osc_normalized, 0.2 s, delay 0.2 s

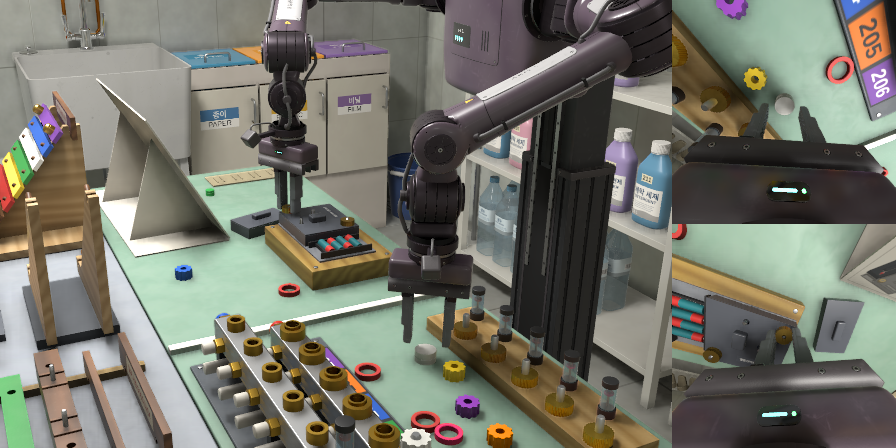R 474 -72 81, 0 0 -100, 44 -90 0, 23. L 446 403 39, 1 0 -100, 81 -59 1, 44. Base. Camera 981 1291 613, -38 -85 -37, -91 40 0

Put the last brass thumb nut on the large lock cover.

[0.000, 0.000, 0.000, -0.011, -0.001, -0.578, 0.30, 0.000, 0.000, 0.000, 0.000, 0.000, 0.000, 0.21, 0.000, 0.000, 0.000]
